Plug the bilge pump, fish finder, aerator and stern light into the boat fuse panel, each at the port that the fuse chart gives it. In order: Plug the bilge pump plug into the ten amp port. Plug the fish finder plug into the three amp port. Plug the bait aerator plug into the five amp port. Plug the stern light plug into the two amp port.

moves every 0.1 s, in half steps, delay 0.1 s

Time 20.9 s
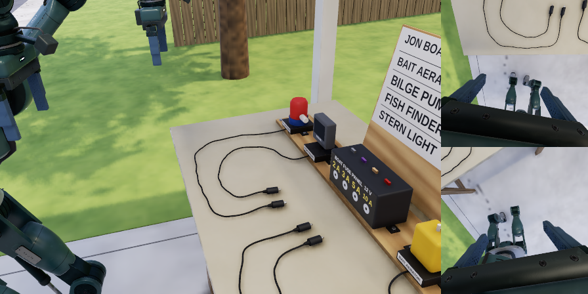C529 R407574406500600500500500400110e371533341 L455575497500600499499499400110e391535535

hold
B504500503
B514501510
B527501519
B539502527
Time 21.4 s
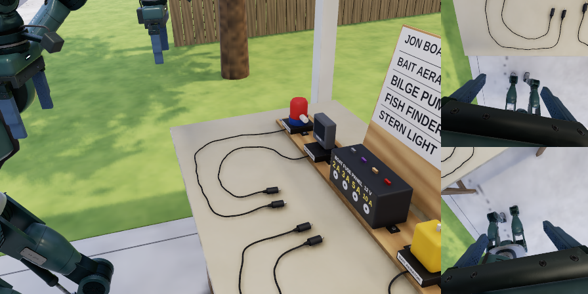C529 R414574409500600500503500400110e380533342 L458574501501600499502499400110e395535537

B549503534
B556504539
B560505543
B562505544
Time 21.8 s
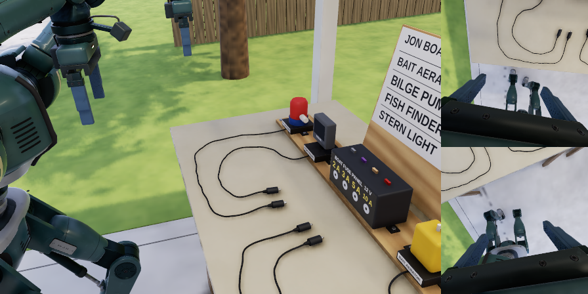C529 R438574418500600500512500401110e405533348 L473575515501600499512499401110e404535543

B560504542
B553503538
B545503533
B536503526
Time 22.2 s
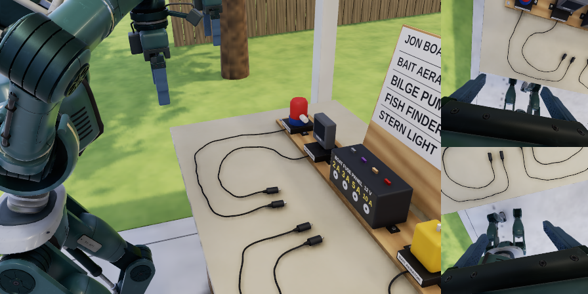C529 R466574435500600500525500403110e443533361 L489575534500600499525499403110e417535554

B524502517
B510500507
hold
hold
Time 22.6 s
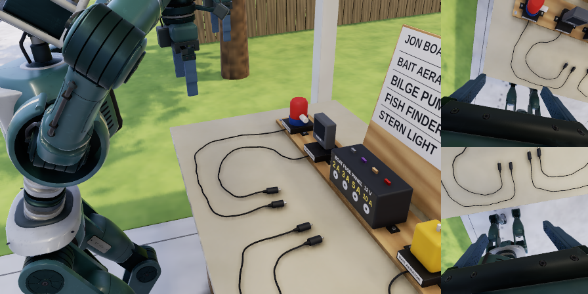C529 R475574441500600499529500404110e459533368 L494575542500600499529499404110e422535559

hold
hold
hold
hold
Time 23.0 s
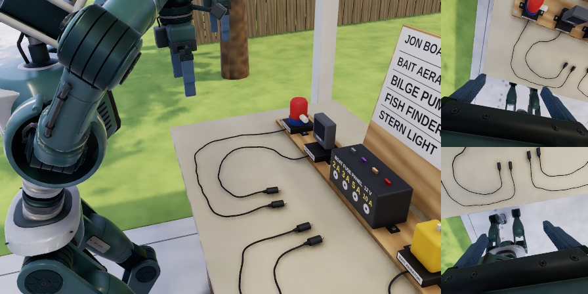C529 R475574441500600500529500404110e459533368 L493575541501600499529499404110e422535559

hold
hold
R510518502501502496460
R524538504503502492460
R537560506502504490460
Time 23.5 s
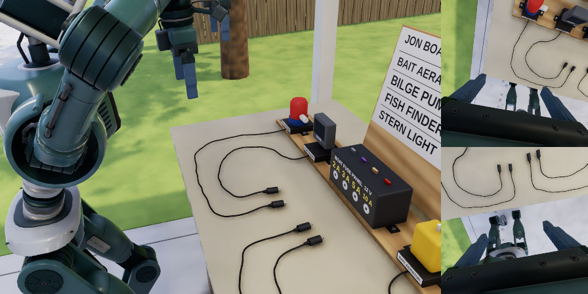C529 R476577441502600500528499404105e459533368 L493575541501600499529499404110e422535559

R546574508503504485460e517516497
R549582510504504483460e517516500
R552584509504506483460e520518502
R552584509504506483465e523520506
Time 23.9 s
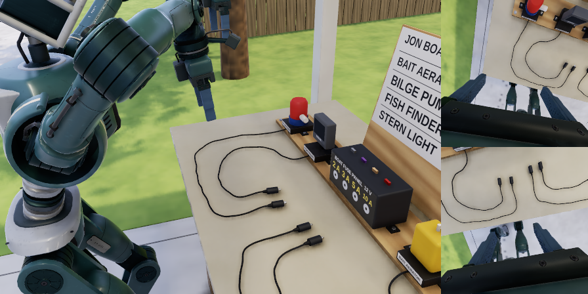C529 R487593443513599502525499403069e463537367 L493575541501600499529499404110e422535559

R552584509504506481500e525520510
R552582509504504481500e528520512
R552584509505504482500e529520515
R552584509505506482500e536534515
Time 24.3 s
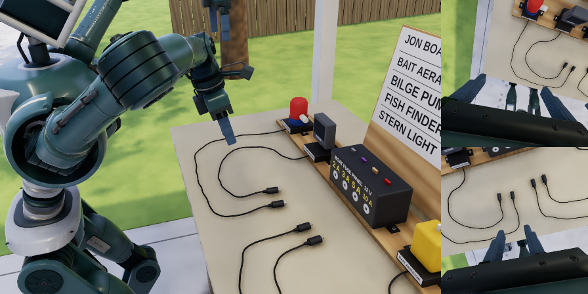C529 R498612445526596504521498402038e469542370 L493575541501600499529499404110e422535559

R553584508504506483500e542548517
R555584509504506483500e543556515
R555582509504506481500e543562518
R550578508504506481500e540566513
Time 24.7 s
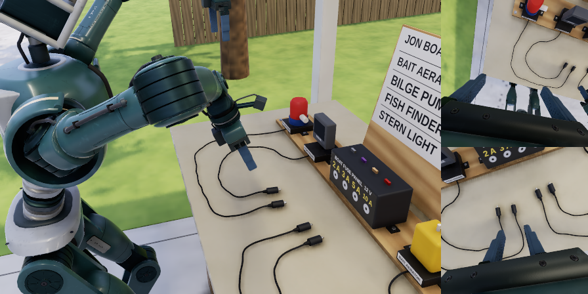C529 R510631447538592506517499401038e478551373 L493575542501600499529499404110e422536559

R546574508504504483500e534564511
R538558505504504488500e522546513
R527538504502504490500e514528512
R515518503
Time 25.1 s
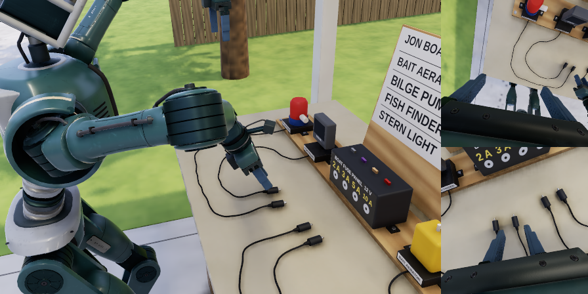C529 R519645448548587506513500401038e485564376 L493575541501600499529499404110e422535559

R504506501
hold
hold
R503514500500498500500
R507532500500494500500e506530495
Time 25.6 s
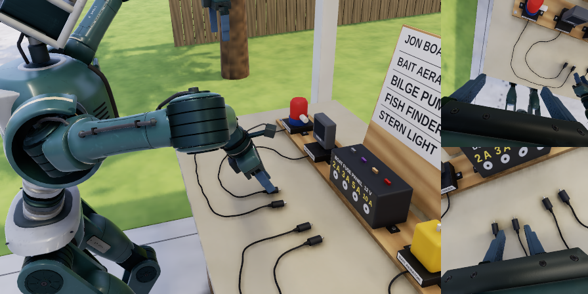C529 R520647449550587506513500401038e486566377 L493575541501600499529499404110e422536559

R510550500500492500500e509546494
R514558500500494500500e510544500
R515552503500496500500
R515544503
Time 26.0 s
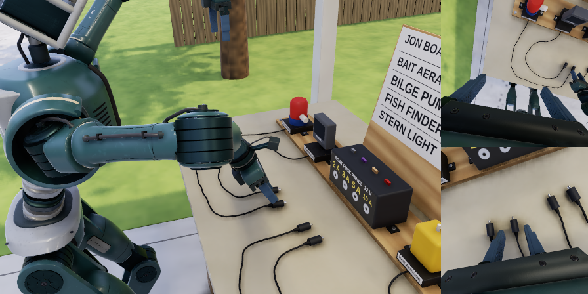C529 R522657449549587509517500402038e488574377 L493575541501600499529499404110e422536559

R512530501
R507518500
R503508502
R502502501
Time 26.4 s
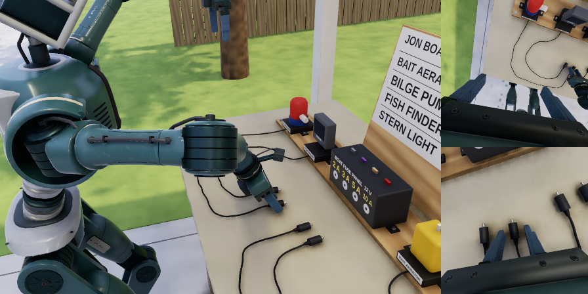C529 R525664449549587509518500402038e489578379 L493575541501600499529499404110e422536559

hold
hold
R501502498500500500462
hold
hold
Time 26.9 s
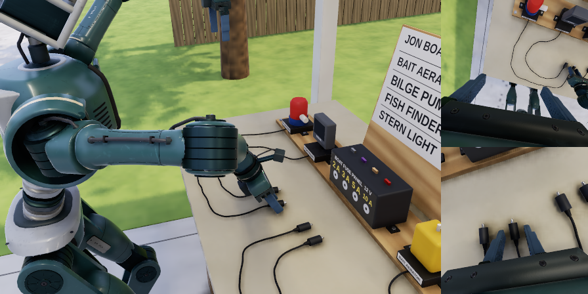C529 R525664449549587509518500402034e489578379 L493575541501600499529499404110e422536559

hold
hold
hold
R503490502
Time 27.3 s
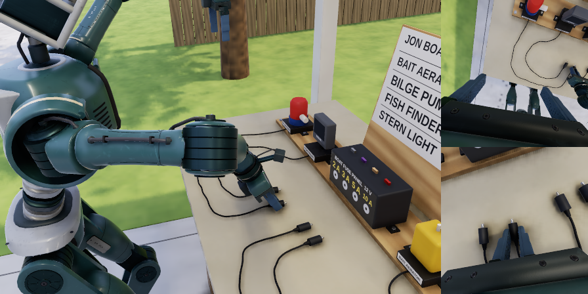C529 R525664449549587509518500402016e489578379 L493575541501600499529499404110e422536559

R510468502
R530452492
R553450473500498500500
R569462458
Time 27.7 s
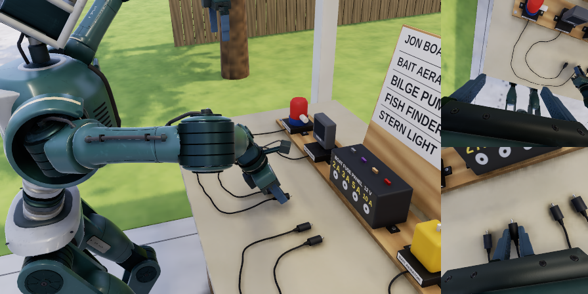C529 R530657448549587509519500402016e488575378 L493575542501600499529499404110e422536559

R578478444500496500500
R582492435e484518460
R583496433501496498500
R581500437
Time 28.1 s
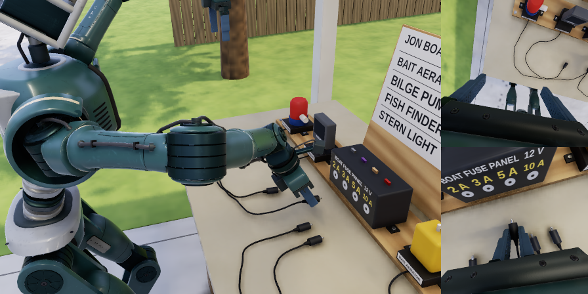C529 R547652435549587510521500402016e485575370 L493575542501600499529499404110e422536559

R577500449500498500500
R570502463498498499500
R552506485
R532504500
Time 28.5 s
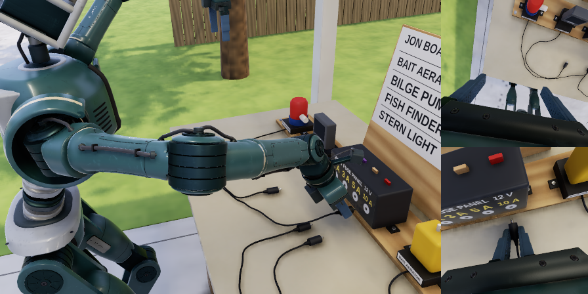C529 R563653425549587511523500403016e485578369 L493575541501600499529499404110e422536559

R513502502
R502500501
hold
hold
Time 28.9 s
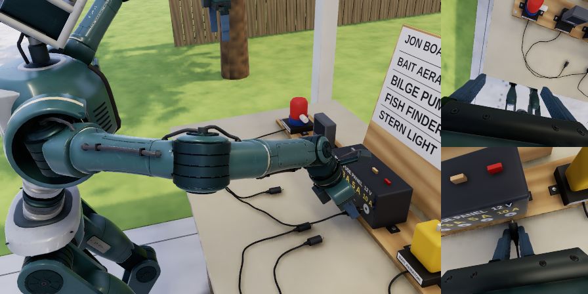C529 R566653426549586511523500403016e486579372 L493575541501600499529499404110e422536559

hold
R502500501
R506502502
R510502502
R510500502
R510500502
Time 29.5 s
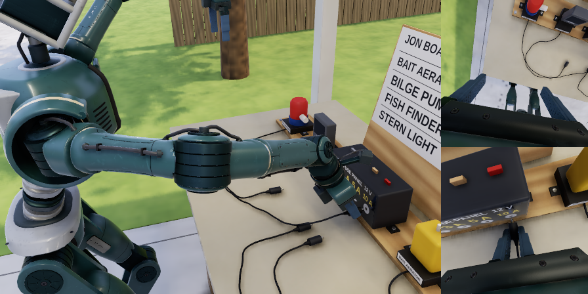C529 R567653426549586511523500403016e487580373 L493575541501600499529499404110e422536559

R512500504
R515500503
R518500503
R519500504
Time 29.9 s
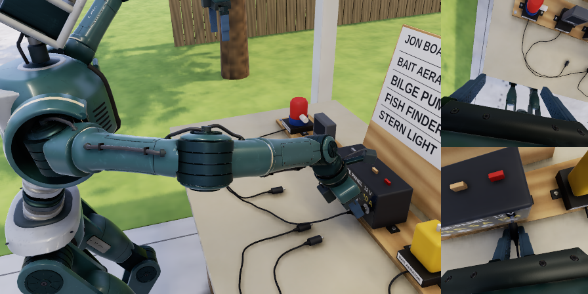C529 R569653427548587511523500403016e488580375 L493575541501600499529499404110e422536559

R522500503
R521500505
hold
hold
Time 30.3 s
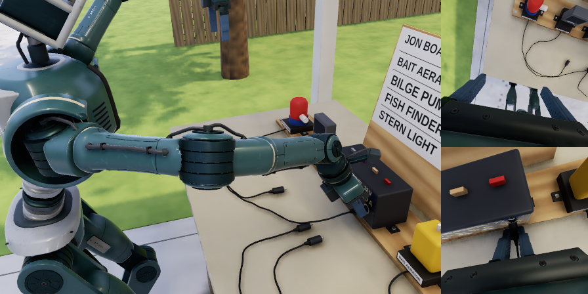C529 R570653427547587511523500403016e488581376 L493575541501600499529499404110e422536559

hold
R504500501
R498500499
R497500500501500498500
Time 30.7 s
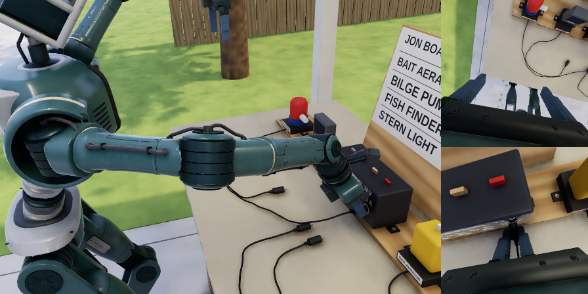C529 R570654427549587511523500403016e488581375 L493575542501600499529499404110e422536559

R497500500
hold
hold
R497500500500500500522
hold
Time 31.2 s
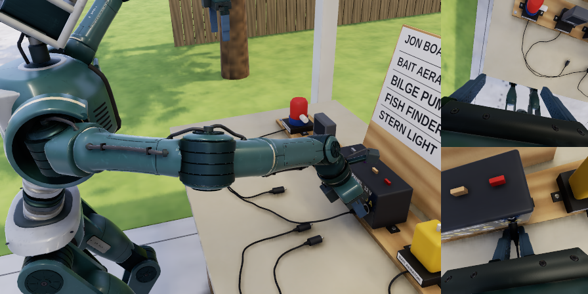C529 R570654427549586512523500403016e488581375 L493575542501600499529499404110e422536559

hold
hold
hold
hold
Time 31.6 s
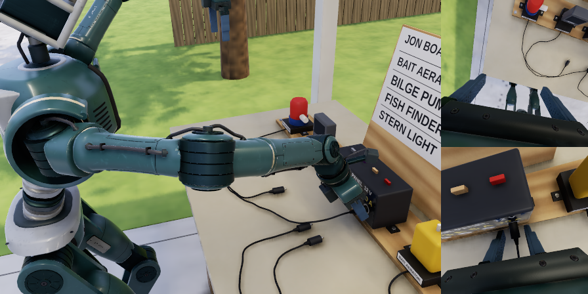C529 R570654427549587511523500403038e488581375 L493575541501600499529499404110e422536559

R494488498
R486468495
R469456505
R447456524
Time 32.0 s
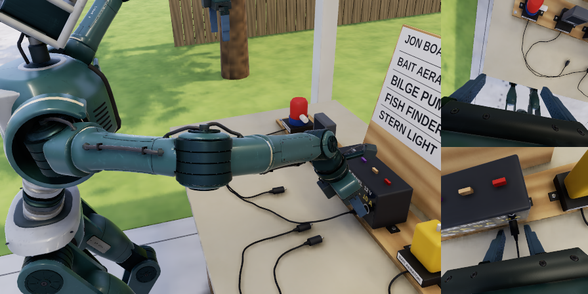C529 R568649427549586511523500403038e487579373 L493575541501600499529499404110e422536559

R430470544500502500500e490466490
R424490559500504500500
R421504567499506502500
R421508572500506503500
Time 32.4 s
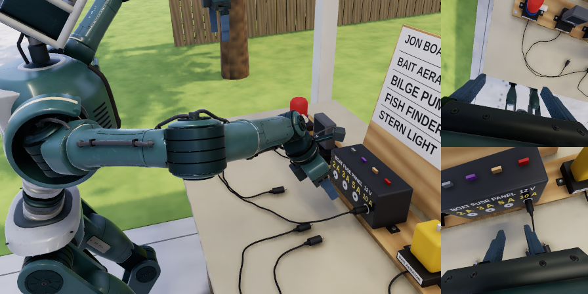C529 R550644439549587510520500402038e485572372 L493575541501600499529499404110e422536559

R422506570502504501500
R422506570500504500500
R422508570500504500500
R424508567500504500500e515490555
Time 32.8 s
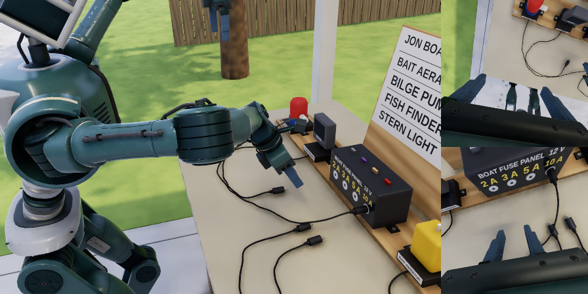C529 R533646454550586508517500401038e488571381 L493575541501600499529499404110e422536559

R437506556500504500500
R454504541
R471504524500502503500
R489502509
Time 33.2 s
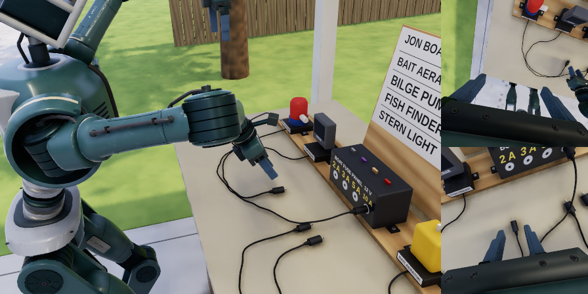C529 R522647463550586507515500401038e490570389 L493575542501600499529499404110e422535559

hold
hold
R503516500500498500500
R508532499500494500500
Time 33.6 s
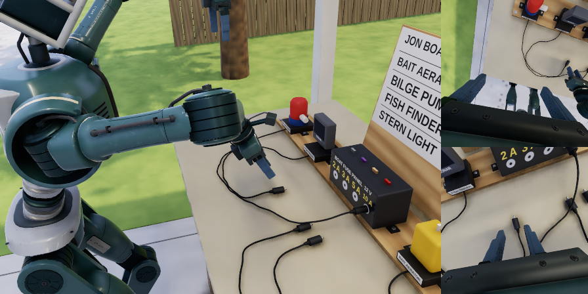C529 R522647464549587507514500401038e491570390 L493575541501600499529499404110e422535559

R514550500500492500500
R517560500500492500500
R516554501
R516542501
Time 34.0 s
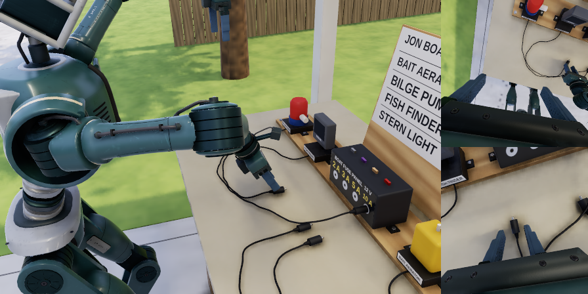C529 R525660464548587510520500402038e492577391 L493575541501600499529499404110e422535559

R513530502
R506520502
R502508501
hold
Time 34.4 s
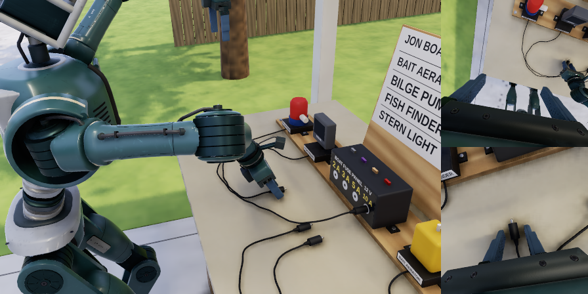C529 R527664464549587510520500402038e493580393 L493575541501600499529499404110e422535559

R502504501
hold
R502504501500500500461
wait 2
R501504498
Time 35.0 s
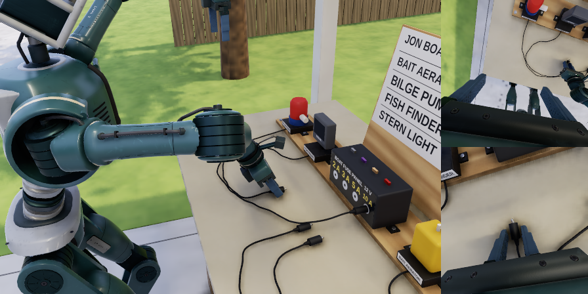C529 R527664465549587510520500402022e493580393 L493575542501600499529499404110e422535559

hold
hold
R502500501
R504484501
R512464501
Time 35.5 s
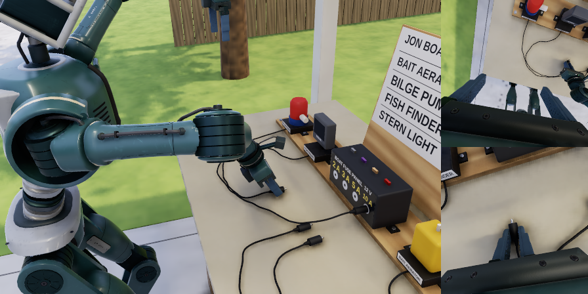C529 R527664464549587510520500402016e493580393 L493575541501600499529499404110e422536559

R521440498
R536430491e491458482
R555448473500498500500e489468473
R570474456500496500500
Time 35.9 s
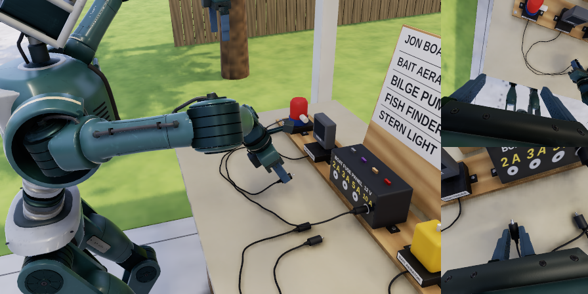C529 R533651463549587510520500402018e492574390 L493575541501600499529499404110e422535559

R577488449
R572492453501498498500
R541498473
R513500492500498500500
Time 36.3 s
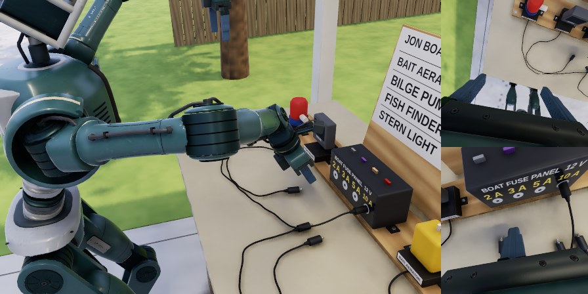C529 R549648453549587511522500402000e490573383 L493575541501600499529499404110e422535559

hold
hold
R482498512500506500530
R463496525500512500500
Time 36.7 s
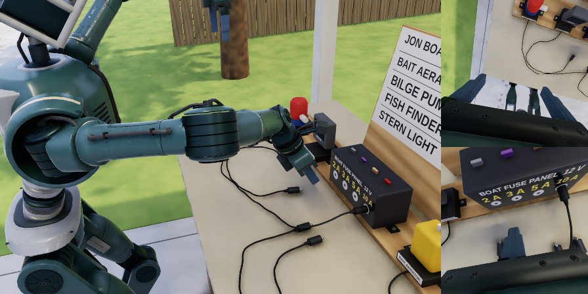C529 R549648453549587511522500402000e490574383 L493575541501600499529499404110e422535559

R445494537500516500500
R436494543500520500500
R442496538498518499500
R459498527498512499500
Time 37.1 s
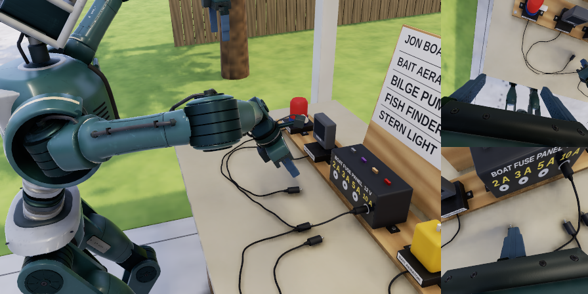C529 R536647461550587505509500400003e491571389 L493575541501600499529499404110e422535559

R481498513500506500500
hold
hold
hold
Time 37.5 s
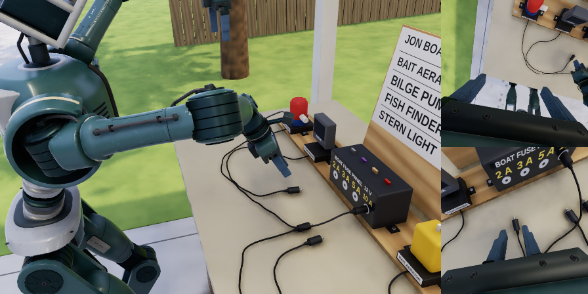C529 R533647464550586503505500400030e491571393 L493575541501600499529499404110e422535559

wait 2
R501516498500500500508
R506534499
R510552500
R513560499500498500500
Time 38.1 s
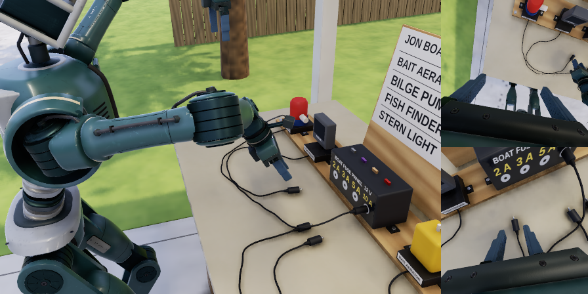C529 R533651463550587503505500400038e492573394 L493575541501600499529499404110e422535559

R514554500
R516542501
R512530501
R507518500
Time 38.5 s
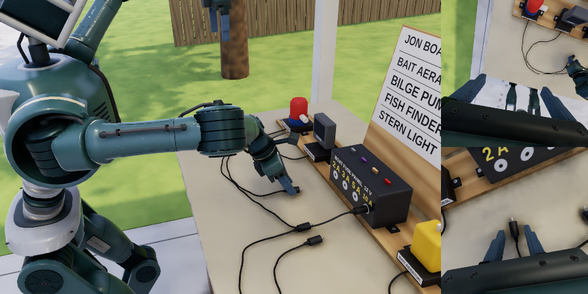C529 R536662464550587503506500400038e493580396 L493575541501600499529499404110e422535559

R503508500
hold
hold
R503506500500500500462
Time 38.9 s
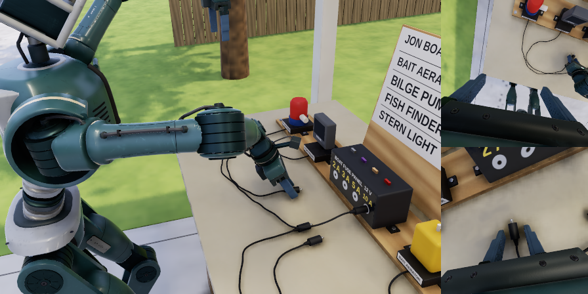C529 R537664464550587503506500400038e493581397 L493575541501600499529499404110e422535559

hold
hold
hold
hold
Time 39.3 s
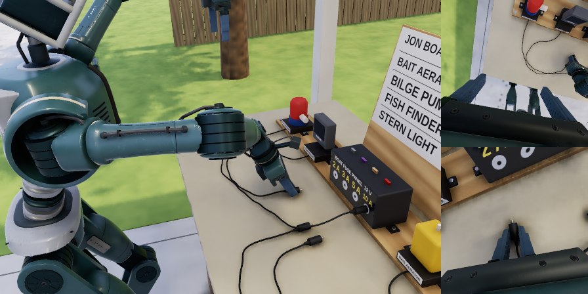C529 R537664463550586503506500400017e493581397 L493575541501600499529499404110e422535559

hold
R502502501
R504486501
R513462499
R525436493500498500500e495464487
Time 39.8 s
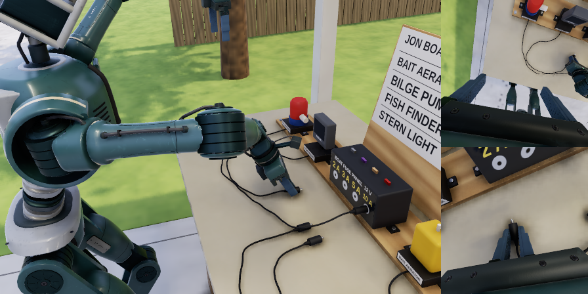C529 R538662464550587503506500400016e493579396 L493575542501600499529499404110e422536559

R534428480500494500500e491458474
R547448460500486500500
R560474442500480500500
R563500444502480501500
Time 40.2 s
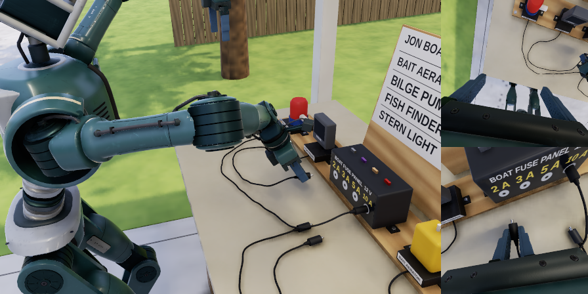C529 R545650459550587506512500401016e492573391 L493575542501600499529499404110e422535559

R559516461500486500500
R546522483498492499500
R530520499
R514514500
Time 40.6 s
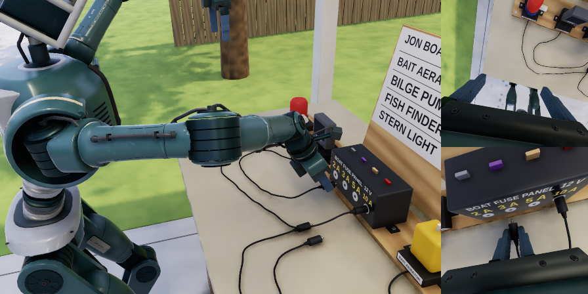C529 R558652450548587511523500403016e491577385 L493575541501600499529499404110e422535559

hold
R500500500
hold
hold
R503498502
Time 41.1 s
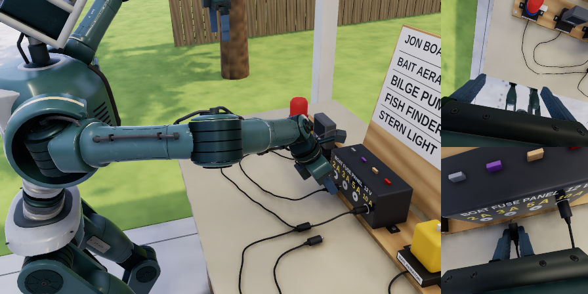C529 R560654450549587511523500403016e491578387 L493575541501600499529499404110e422535559

R508498503
R509500501
R510500502
R512500504
